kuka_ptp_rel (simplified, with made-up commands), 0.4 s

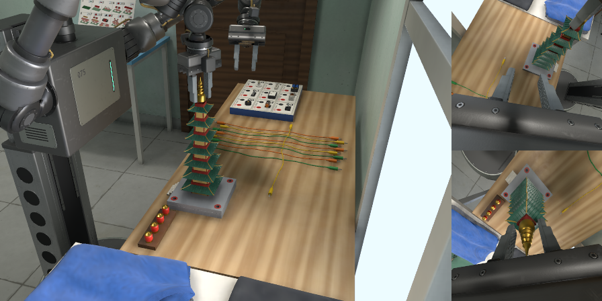R joints 150 -6 -128 98 -36 53 -130, 448 7 343, 0 0 -100, 51 86 0, 38. L joints 123 49 -96 104 -61 37 -94, 521 198 372, 12 -61 -78, -98 -19 0, 41. Torso joints 648. Base. Camera 803 -933 762, -25 82 -51, 96 29 1

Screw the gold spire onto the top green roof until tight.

R: PTP_REL {A1 -0.13, A2 0.10, A3 0.09, A4 -0.01, A5 -0.21, A6 -0.08, A7 -7.45}
L: PTP_REL {A1 -0.05, A2 -0.09, A3 -0.05, A4 -0.15, A5 0.00, A6 0.01, A7 -0.08}
